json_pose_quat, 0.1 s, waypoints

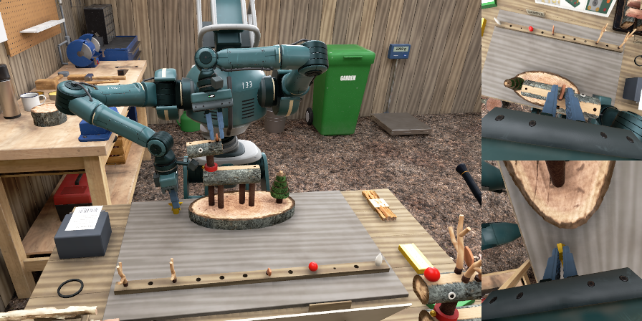R 345 -193 899, 0 14 -99, 100 2 0, 7. L 394 -61 1145, 41 9 -91, 0 -99 -10, 16. Base. Camera 1350 -120 1556, -88 12 -46, 13 99 1
{"right": {"position": [0.345, -0.193, 0.899], "rotation": [0.049, -0.700, -0.711, -0.050], "gripper": 0.007}, "left": {"position": [0.394, -0.061, 1.145], "rotation": [0.050, -0.976, 0.011, -0.211], "gripper": 0.016}, "base": [0.000, 0.000, 0.000]}

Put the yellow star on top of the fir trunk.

{"right": {"position": [0.345, -0.200, 0.932], "rotation": [0.049, -0.697, -0.714, -0.050], "gripper": 0.000}, "left": {"position": [0.384, -0.063, 1.169]}}
